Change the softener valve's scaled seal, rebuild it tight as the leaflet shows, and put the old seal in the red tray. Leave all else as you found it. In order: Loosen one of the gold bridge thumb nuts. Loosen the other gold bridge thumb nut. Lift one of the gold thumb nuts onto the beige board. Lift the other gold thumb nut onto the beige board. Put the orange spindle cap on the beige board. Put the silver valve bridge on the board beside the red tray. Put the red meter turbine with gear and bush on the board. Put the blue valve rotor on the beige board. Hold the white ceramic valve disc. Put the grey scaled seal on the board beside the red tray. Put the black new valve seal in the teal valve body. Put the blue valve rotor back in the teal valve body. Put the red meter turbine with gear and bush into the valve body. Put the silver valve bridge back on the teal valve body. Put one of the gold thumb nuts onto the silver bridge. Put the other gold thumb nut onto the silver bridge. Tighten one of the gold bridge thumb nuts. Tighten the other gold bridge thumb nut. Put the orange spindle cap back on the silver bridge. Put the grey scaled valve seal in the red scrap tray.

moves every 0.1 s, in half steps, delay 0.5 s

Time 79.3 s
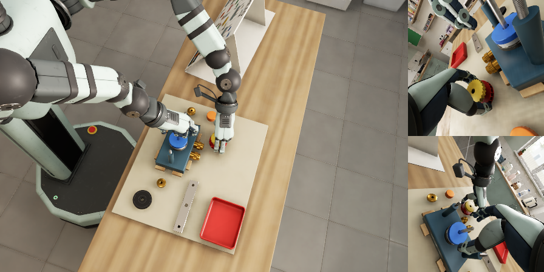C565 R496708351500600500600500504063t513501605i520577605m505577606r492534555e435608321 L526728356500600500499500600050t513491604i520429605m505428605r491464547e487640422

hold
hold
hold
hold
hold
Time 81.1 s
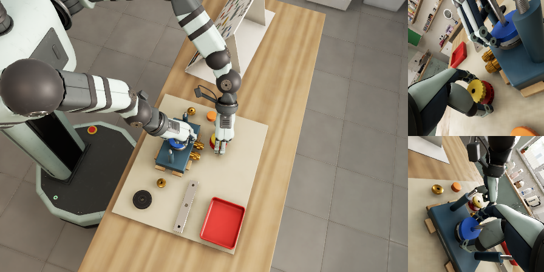C565 R496717351500600500600500503050t513507605i520570605m505570606r492534555e439612322 L526728356500600500500500600062t513498604i520423605m505423606r491465548e487640422

R497492499t501518498r500500498
R497482499
R497472499r500500498
R497464499
R496460500r500500498 L496496500
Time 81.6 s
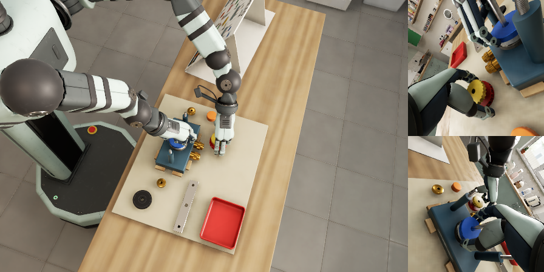C565 R496717351500600500600500504048t513509604i520569605m505569605r492534552e439612322 L526728356500600500500500600066t512501604i520421605m505421606r491466555e487640422

R497458499 L496484500
R497460499 L498468501
R497460499r500501499 L498446501
R497458502 L493432499500494500500
R498458501 L472424495500472500500e477438524
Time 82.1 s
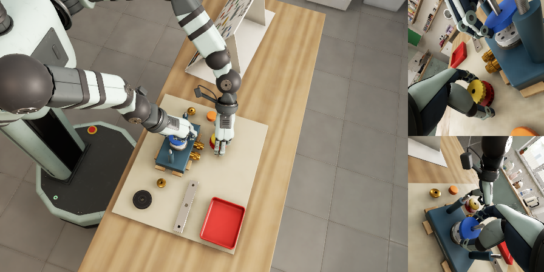C565 R496710351500600500600500503048t513509605i520569605m505569605r492534549e435607321 L526728356500600500500500600066t512501604i520421605m505421606r491466555e486640422

R494458494500498500500 L445422492501446502500
R483466457500490500500r500501499 L425426489500440500500
R467478417500482500500 L417436487502444499500
R462492400500482500500 L415448484503448501500
R462500400502486499500e454512402 L419458483501448502500
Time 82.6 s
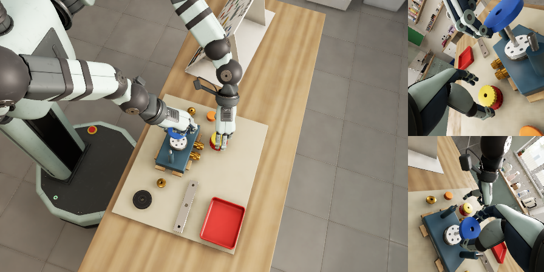C565 R496699351500600500600500504048t513509605i520569605m505569605r492535548e428602320 L524714356500600500491500600066t512501604i520421605m505421606r491466556e483629426

R468504410502488499500 L428474490501442502500
R471506420500490500500 L439490493500442500500
R474506437498490501500 L463516496500462500500
R479502450500492500500 L486542499498484501500
R488500466 L499566503
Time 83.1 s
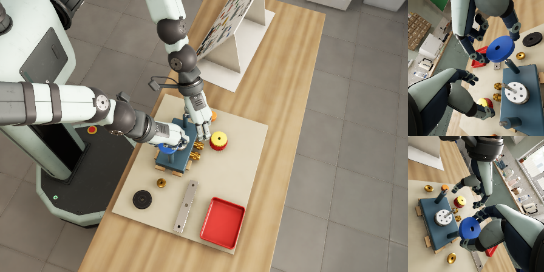C565 R489694331500600500599500516048t513509605i520569605m505569605r492536547e417600301 L504698352500600500442500581066t512501604i520421605m505421606r491466556e469608426

R494500481498498501500 L502574503
R496500493498498501500 L499568503
L497556502
L497538502
R497498502 L497524502
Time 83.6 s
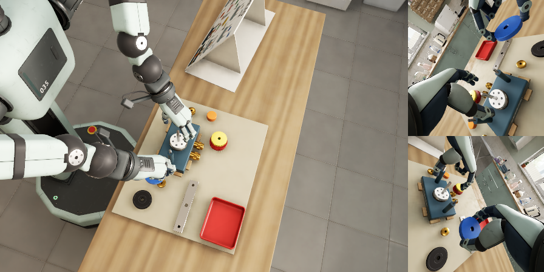C565 R483695314500600500597499523048t513509605i520569605m505569605r492536547e407604286 L495705351501600500421501561066t512501604i520421605m505421606r491466556e465607414

L499512503500500500500
hold
L499498503
hold
hold
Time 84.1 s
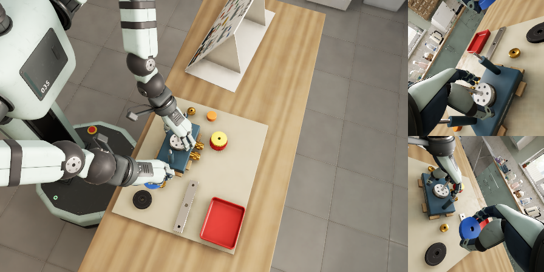C565 R482695313500600500597500524048t513509605i520569605m505569605r492536547e406604286 L495719351500600500421501562066t512501604i520421605m505421606r491466556e471615409

hold
hold
hold
R499498503
R500498504
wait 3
R509498508500496500500 L498500501500498500500t500495500i500504500m500503500
R525502516500490500500 Lt500494500i500505500m500505500
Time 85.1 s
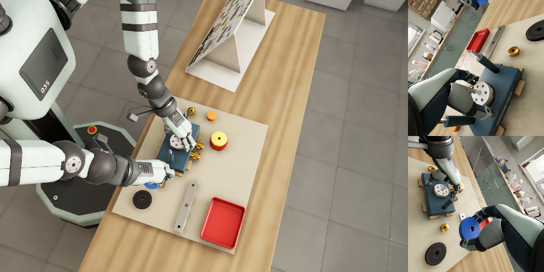C565 R483695313500600500597500524048t513509605i520569605m505569605r492536547e406604286 L495719351500600500421500562066t512501604i520421605m505421606r491466556e471615409

R544508526500480500500 L499500503t500494500i500505500
R561516535500470500500 L499500503500502500500t500494500i500505500m500505500
R574524541500466500500 Lt500494500i500505500m500505500
R580532544502464499500 Lt500495500i500505500m500505500
R580538544501464497500 L499498503t500495500i500505500m500505500
R577542544501466497500 Lt500496500i500505500m500505500
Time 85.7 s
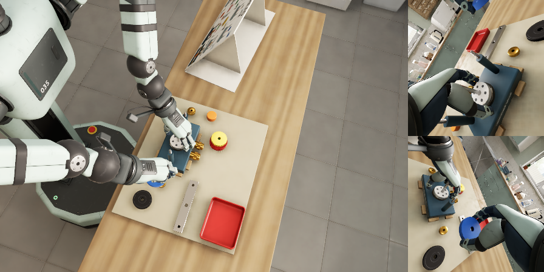C565 R486696315500600500596500529048t513509605i520569605m505569605r492536547e411605287 L495719351500600500421500561058t512496604i520426605m505425606r491466556e471616408

R575550543500464500500 Lt500500501i500501500m500501499
R567558538500462500500 Lt500493500i499502500m500503499r500500499
R550564527501464497500 Lt501486498i499506499m500506498r500500497
R530568517501470497500 Lt501482497i499508499m500508498
R514562508499484498500
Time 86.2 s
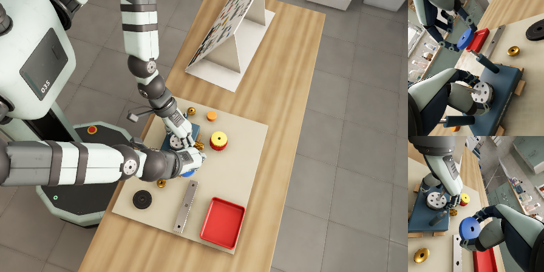C565 R507705326500600500581500558048t513509605i520569605m505569605r492536547e433618294 L496719351500600500421500562045t513490604i520432605m505432606r491466556e471615408

R502552503499494498500 Lt501482497i499510499m500510498r500500498
R498536501 L498496501r500500498
R497522499 L498490501r500500498e505502509
R498510501 L498480501
L497470502r500499498
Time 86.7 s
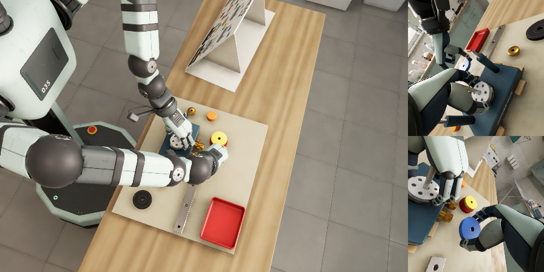C565 R521722333500600500560500580048t513509605i520569605m505569605r492536547e448637301 L496719351500600500421500562043t513488604i520433605m505432605r491466553e471615409

L498462501
L498458501
L498456501m500509499r500499498
L498456501
L498456501
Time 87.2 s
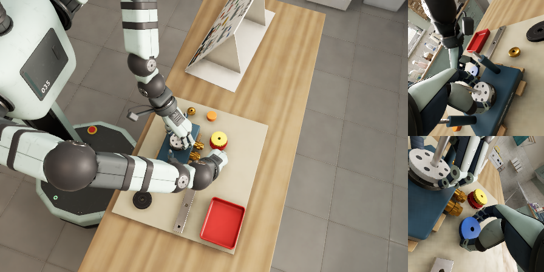C565 R521729333500600500559500581048t513509605i520569605m505569605r492536547e449642301 L496717351500600500421500562042t513488605i520433605m505433605r491466550e470613411

L498456501
L498456501
L499456507500502500500
L509462536500508500500
L518470568500514500500
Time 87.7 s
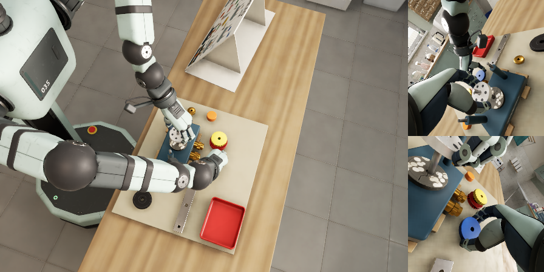C565 R521729333500600500559500581048t513509605i520569605m505569605r492536547e449642301 L496706351500600500421500562042t513488605i520433605m505433606r491464548e465607415

L525484594500516500500
L528494603500514500500
L528502599500512500500
L524504592500512500500
L519504579500510500500e499530583
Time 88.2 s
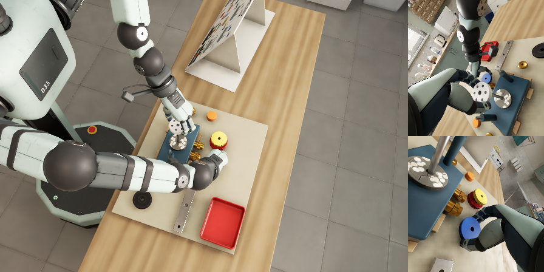C565 R521729333500600500559500581048t513509605i520569605m505569605r492536547e449642301 L497695356500600500424500565042t513488605i520433605m505433606r491464547e462602427

L517502562500508500500
L510502542
Rt500518497m500491499 L507500524502502499500
L501498511
L499498503
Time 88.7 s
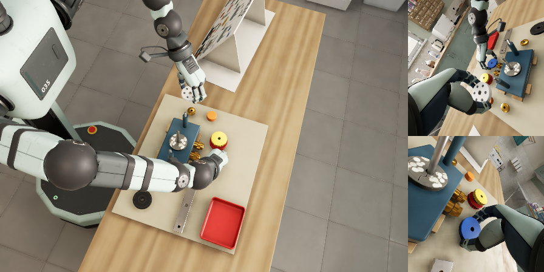C565 R522729334500600500559500581048t513509605i520569605m505569605r492536547e449642301 L504695382500600500432500574042t513488605i520433605m505433606r491464547e462607454

hold
R497500499
hold
hold
hold
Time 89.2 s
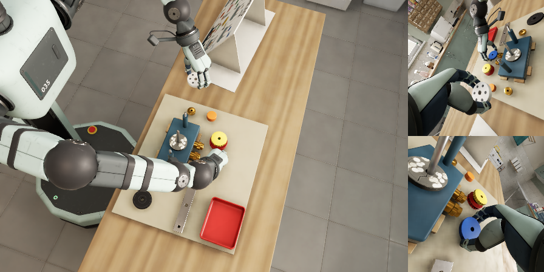C565 R522729334500600500559500581048t512509604i520569605m505569605r492536547e449642301 L507695390500600500435500576042t513488605i520433605m505433606r491464547e461609461

L498496497
hold
L497498499t500482497m500509498
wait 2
Rt500509500i500495500m500495500
R497500499501498502500t500501500i500500501m500499500
Rt500499500i500501500m500501500
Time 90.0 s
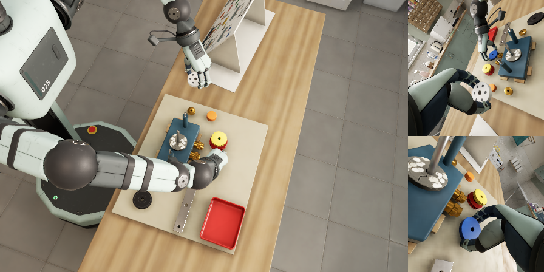C565 R522729334500600500559500581048t512509604i520569605m505569605r492536547e449642301 L507695390500600500435500576042t513488605i520433605m505433606r491464547e461609460

R497500499500502500500
Rt500500499i500501499m500502500
R497498499t500499500i500502500
R497484499t500496500i500505500m500506500
R498468501t500494500i500506500m500510500r500499504
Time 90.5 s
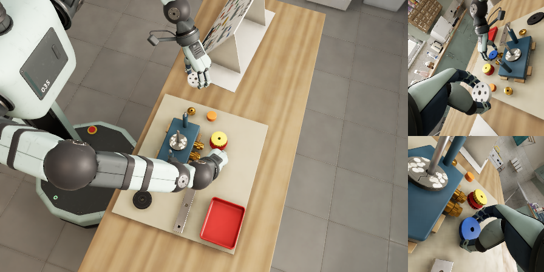C565 R521729334500600500558500581050t512507604i520570606m505569605r492536547e449642301 L507695390500600500435500576042t512488605i520433605m505433606r491464547e461609460

R498444501t500496500i500505500m500506500r500498506
R492428502500504500500m500502500r500499506
R470418517500532500500t501500500r500499505
R448420534500558500500r500500503e448402497
R433426545498564501500e445406508
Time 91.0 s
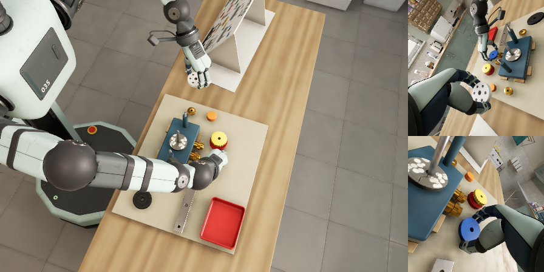C565 R521727333500600500559500581057t512504604i520574605m505574605r492536547e449639301 L507696390500600500435500576042t512488605i520433605m505433606r491464547e461609460

R428434547498558501500
R430448546498552501500
R434460542498552501500
R443478534500554500500
R456496527500554500500
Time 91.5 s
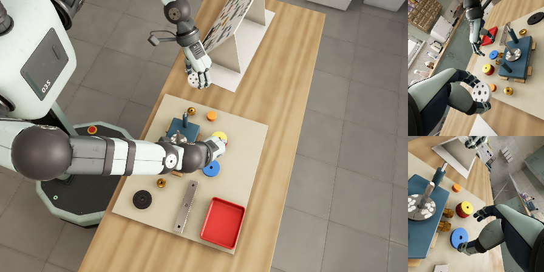C565 R515708338500600500579500561064t513501604i520577605m505578605r492534555e438618301 L507695390500600500435500576042t512488605i520433605m505433606r491464547e461609460

R474526515500534500500
R491552505500512500500
R499572498
R499580498
R497572499500500500500 Lt502482497
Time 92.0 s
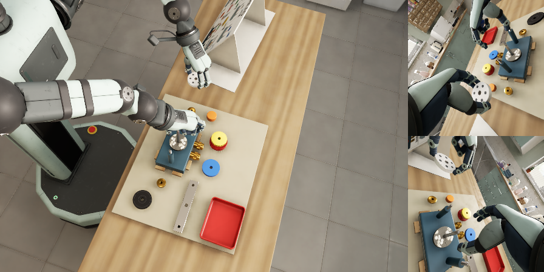C565 R498698350500600500599500515064t513501604i520577605m505578605r492534555e429603314 L507695390500600500435500576042t512488605i520433605m505433606r491464547e461609460

R496556500
R496538500
R496524497
R498512497
R497504499
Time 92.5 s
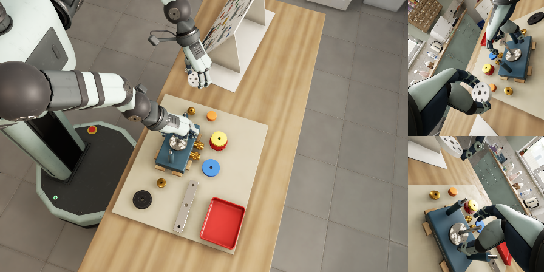C565 R496714351500600500600500504064t513501604i520577605m505578605r492534555e439612319 L507696390500600500435500576042t512488605i520433605m505433606r491464547e461609460

hold
R497502499
Rm501500500
hold
hold
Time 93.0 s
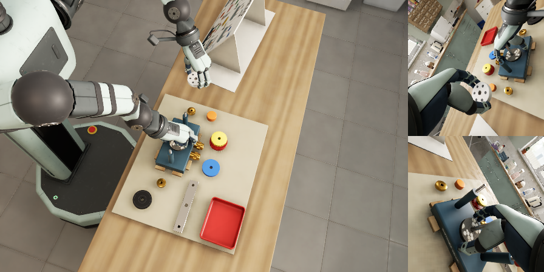C565 R496721351500600500600500504063t513501604i520577605m505577605r492534555e443616320 L507695390500600500435500576042t513488605i520433605m505433606r491464547e461609460

Rt500505500i500495500m500496500
R499500498501498502500t500507500i500494500m500495500
Rt500507500i500494500
R497500499500502500500t500506500i500494500m500495500
R497500499500502500500t499500500i500494500m500495500
Ri500498500
Ri499500500m500495500
Ri500501500m500495500
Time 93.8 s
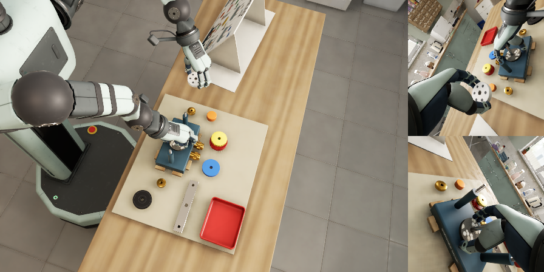C565 R497722351500600500600500505054t513507604i520572605m505574605r492534555e443616319 L507696390500600500435500576042t513488605i520433605m505433606r491464547e461609460

hold
Rt501506500i500497500m500499500
Rt501513500i499494500m500496500r500500498
Rt501519499i499491500m500492499
Rt501518498i499491499m500491498r500500497
Rt501518498i499490499m500490498
Rr500500498
R497498499r500500498
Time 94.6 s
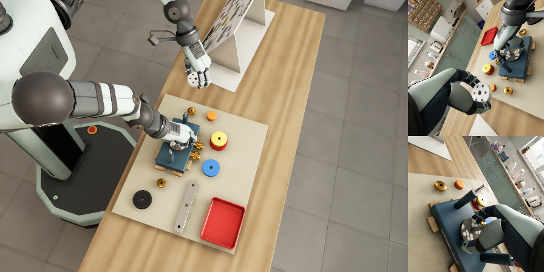C565 R497721351500600500600500504050t513507604i520569605m505570605r492534555e443616320 L507695390500600500435500576042t513488605i520433605m505433606r491464547e461609460

R497492499r500500498
R497482499
R497472499r500500498
R497468499
R497466499
R497466499t500518498r500501499
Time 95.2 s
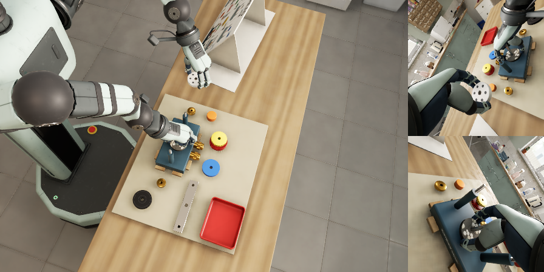C565 R496721351500600500600500504047t513509605i520568605m505569605r492534551e442616320 L507696390500600500435500576042t513488605i520433605m505433606r491464547e461609460

R497466499
R496466497e484486488
R498466497
R499466498i500491499r499501499
R497464499
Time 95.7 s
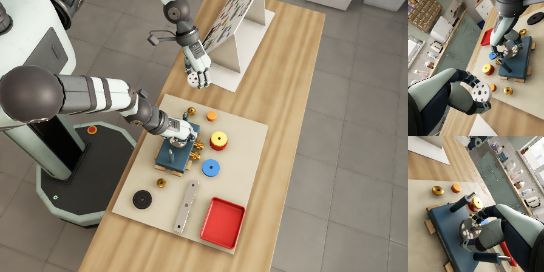C565 R496714351500600500600500504047t513509605i520567605m505569605r492534548e438611319 L507695390500600500435500576042t513488605i520433605m505433606r491464547e461609460

R497466499
R497466499
R499466498
R503470494500498500500
R528488473500490500500
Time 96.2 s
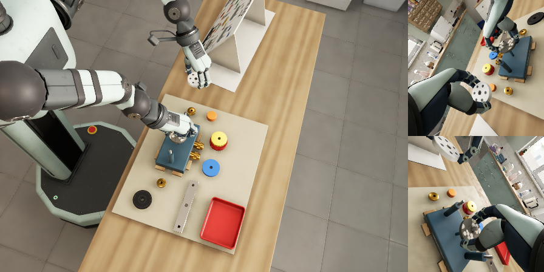C565 R497705351500600500600500504046t512509605i520567605m505569605r491535547e433606317 L507695390500600500435500576042t513488605i520433605m505433606r491464547e461609460

R557506447500482500500
R572522432502482499500
R574532428502484499500
R570540433500486500500t502518498
R568544437500486500500
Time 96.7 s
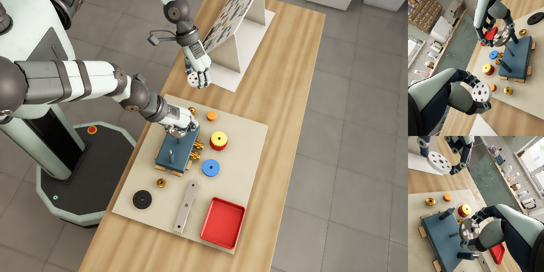C565 R498697350500600500600500506046t512509605i521567605m506569605r491536547e430604314 L507695390500600500435500576042t513488605i520433605m505433606r491464547e461609460

R566550438502486499500
R562556440501486497500
R550560451501486497500
R537564463500488500500
R517560481500492500500
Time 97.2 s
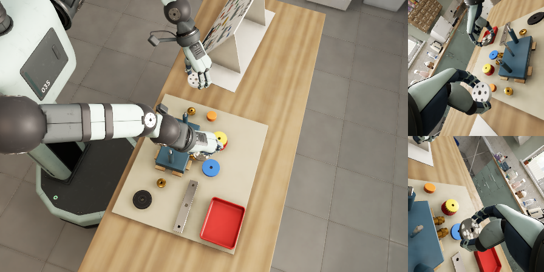C565 R517705333499600500598501521046t512509605i521567605m506569605r491536547e439618304 L507696390500600500435500576042t513488605i520433605m505433606r491464547e461609460

R504554495
R498540501
R497524502
R497510499
hold
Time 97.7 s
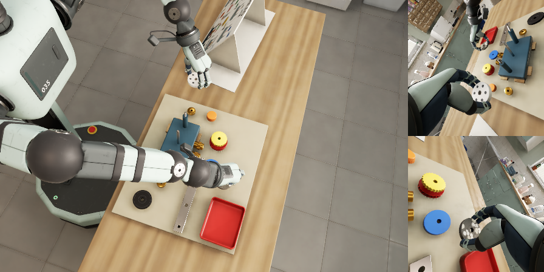C565 R531721319499600500594501533047t512509605i521567605m506569605r491536547e448636301 L507696390500600500435500576042t513488605i520433605m505433606r491464547e461609460

hold
hold
R497500499t501509500i499496500m500496500
R497498499t500501500i500501500m500500501
Rt500499500m500501500
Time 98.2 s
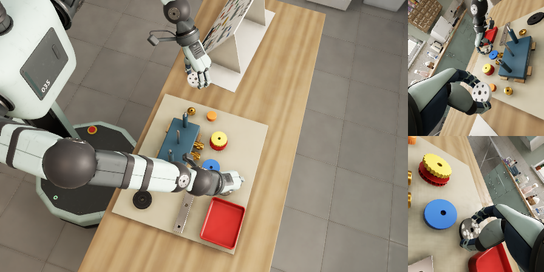C565 R531729320500600500594500534046t512509605i521567605m506569605r491536547e449641302 L506695390500600500435500576042t513488605i520433605m505433606r491464547e461609460

hold
Ri500501500m500501500
R497496499t500499500m500502500
R497484499t500496500i500505500m500506500
R497470499t500493500i500508500m500508500r500499504
R497456499t500496500i499507500m500505500
R491450500500502500500r501499505
R463458496500510500500r501499504
R431476488500516500500r500499504e461450467
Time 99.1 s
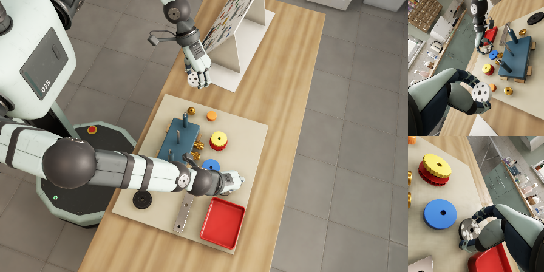C565 R531728319500600500594500534054t512505605i521571606m506572605r491536547e449640302 L507696390500600500435500576042t513488605i520433605m505433606r491464547e461609460

R408490483500518500500
R397500480500514500500
R394506479500512500500r500500501
R393510482500512500500
R396512483500512500500
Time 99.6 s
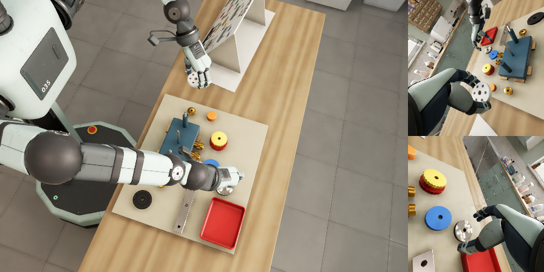C565 R524718318500600500596500527064t512501605i520577606m506577605r492534554e443628298 L507696390500600500435500576042t513488605i520433605m505433606r491464547e461609460

R398512482500512500500
R402512484501512502500
R409512485501512502500
R424510488500510500500
R442506491500508500500
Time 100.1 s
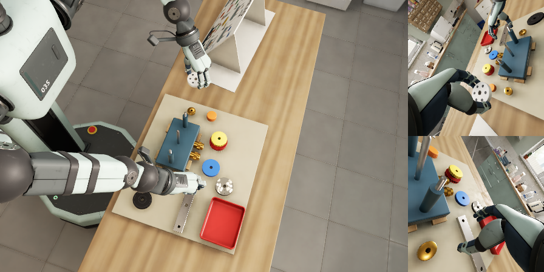C565 R497720313501600500599499515064t512501605i520577606m506577605r491534556e429619288 L507695390500600500435500576042t513488605i520433605m505433606r491464547e461609460

R459504493
R472502495
R486500499
hold
hold
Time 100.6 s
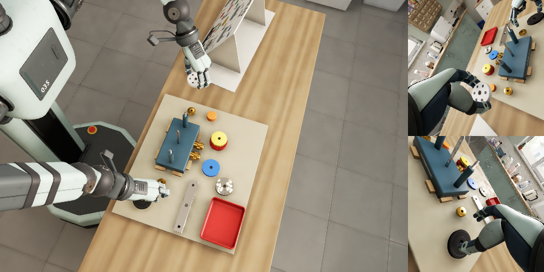C565 R475723309501600500600499505064t512501605i520577606m506577605r491534556e419617280 L506695390500600500435500576042t513488605i520433605m505433606r491464547e461609460

hold
hold
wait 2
R498500497
hold
hold
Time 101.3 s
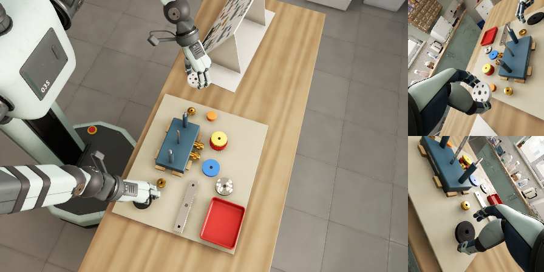C565 R472723308500600500600500504064t512501605i520577606m506577605r491534556e417617279 L507695390500600500435500576042t513488605i520433605m505433606r491464547e461609460

hold
R499512498
R500526496
R499530494500502500500
R498524497e513524490
R497512499e507516492
Re503506496
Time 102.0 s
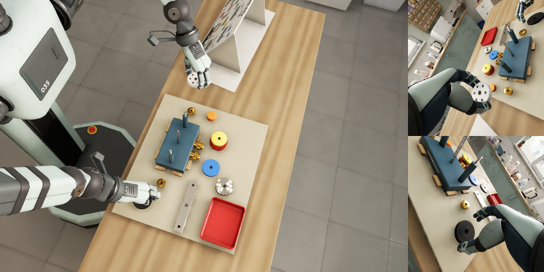C565 R472724308500600500600500504064t512501605i520577606m506577605r491534556e417618278 L507695390500600500435500576042t513488605i520433605m505433606r491464547e461609460

R497502499
Rm499500501
hold
hold
R497502499499498503500t500503500i500498500m500496501
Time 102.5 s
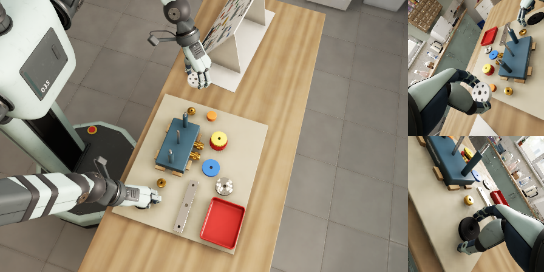C565 R472729307500600500600500504064t512501605i520577606m506577605r491534556e419622276 L507695390500600500435500576042t513488605i520433605m505433606r491464547e461609460

R498504501t500504500i500496500m500495500
Rt500504500
Rt500504500i500496500m500495500
Rt500504500i500496500
Rt500504500i500496500m500495501
Rt500504500i500496500
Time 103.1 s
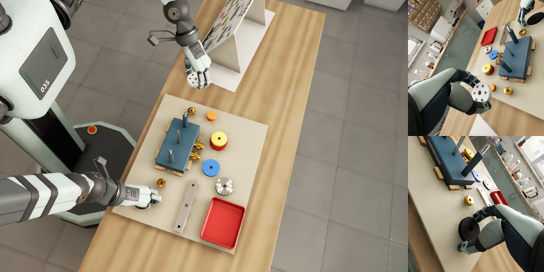C565 R472729307500600500600500505060t512503605i520575606m505575605r491534556e420622276 L507695390500600500435500576042t513488605i520433605m505433606r491464547e461609460

Rt500499500i500499500m500495500
Ri500501500
hold
Rt500503500i500499500m500499500
Rt501510500i500495500m500495500r500500498
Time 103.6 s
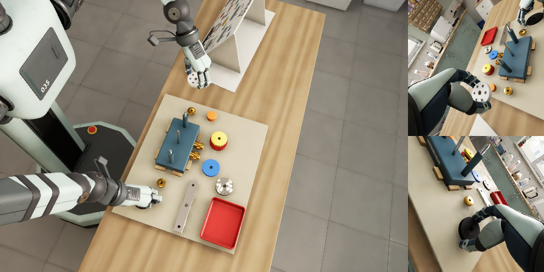C565 R473729307501600500600499504052t513507605i520571606m505574605r491534556e420622276 L507695390500600500435500576042t513488605i520433605m505433606r491464547e461609460

Rt501516498i499492499m500492499
Rt501517498i499491499m500490499r500500497
Rt501517498i499489499m500490499
R497502499i499487499r500500498
R499502498t501517498r500500498
Rr500500498
hold
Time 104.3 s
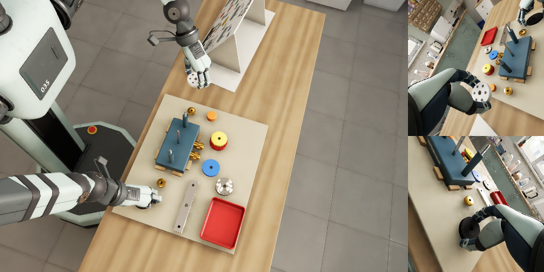C565 R472729307500600500600500504048t512510605i520571605m505571605r491534554e420622276 L506695390500600500435500576042t513488605i520433605m505433606r491464547e461609460

Rt501518497r500501498
hold
R496502500
R494500501r500501498
R493494499
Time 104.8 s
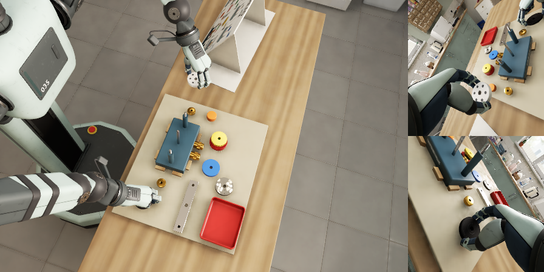C565 R473729307500600500600500505047t512510605i520569605m505570605r491534549e420622277 L507695390500600500435500576042t513488605i520433605m505433606r491464547e461609460

R493480499
R497462504
R502438512
R510418522
R521412541
R530418557
R539428570
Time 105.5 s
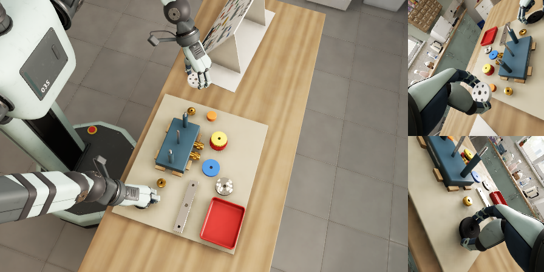C565 R472725307500600500600500504046t512511605i520569605m505570605r491536547e418619278 L507695389500600500435500576042t513488605i520433605m505433606r491464547e461609460

R544436578498500501500
R546448586e526474579
R548458590e531486575
R547472588e537496573
R544484583e539504570
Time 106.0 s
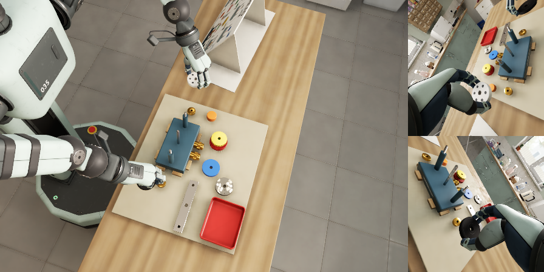C565 R479704319500600500600500504046t512511605i520569605m505570605r491536547e414602293 L507695390500600500435500576042t513488605i520433605m505433606r491464547e461609460

R537500569t503517497r500501499e541512557
R527514551e538518543
R513520527501502497500e530518524
R503520510
R498512501
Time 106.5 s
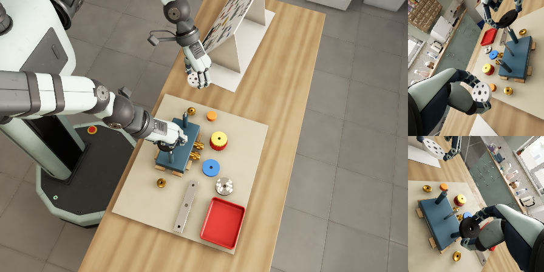C565 R492695343499600500600501505046t512511605i520569605m505570605r491536547e422599314 L507695390500600500435500576042t513488605i520433605m505433606r491464547e461609460

hold
Rt500518498 Lt500482496i500509499
hold
R499498498
hold
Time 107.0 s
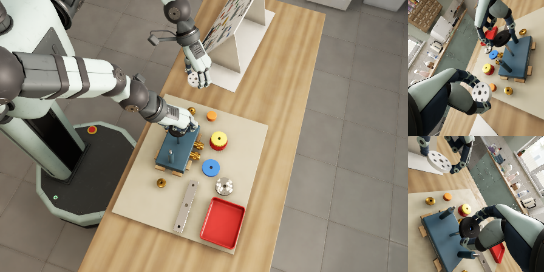C565 R496699351500600500600500504046t514510604i520569605m505570605r491536546e429602320 L507695390500600500435500576042t513488605i520433605m505433606r491464547e461609460

hold
hold
Lt502482497i499508499
hold
R495500498
